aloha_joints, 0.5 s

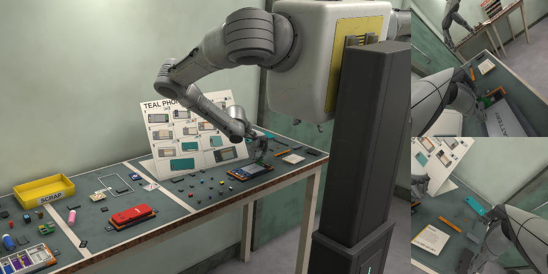R joints -6 95 -57 123 -20 -31 111, 370 -467 131, 0 0 -100, 100 -3 0, 104, tips 9 -10 133, 25 112 135, 7 113 135, -11 113 131. L joints 69 8 -115 84 26 -13 50, 418 -223 33, -4 -8 -100, 1 100 -8, 4, tips 17 -36 122, 18 -66 124, 7 -47 75, -11 -45 66. Torso joints 899. Base. Camera -518 901 697, 69 -62 -37, -66 -75 2
[1.202, 0.132, -2.008, 1.470, 0.460, -0.222, 0.868, 0.04, 0.017, -0.036, 0.122, 0.018, -0.066, 0.124, 0.007, -0.047, 0.075, -0.011, -0.045, 0.066, -0.113, 1.665, -0.992, 2.148, -0.353, -0.535, 1.929, 1.00, 0.009, -0.010, 0.133, 0.025, 0.112, 0.135, 0.007, 0.113, 0.135, -0.011, 0.113, 0.131, 0.899, 0.000, 0.000, 0.000]

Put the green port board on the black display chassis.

[1.155, 0.125, -1.997, 1.434, 0.435, -0.231, 0.854, 0.01, 0.016, -0.038, 0.121, 0.018, -0.064, 0.123, 0.007, -0.047, 0.074, -0.011, -0.045, 0.066, -0.113, 1.665, -0.992, 2.148, -0.353, -0.534, 1.929, 1.00, 0.009, -0.010, 0.133, 0.025, 0.112, 0.135, 0.007, 0.113, 0.135, -0.011, 0.113, 0.131, 0.899, 0.000, 0.000, 0.000]
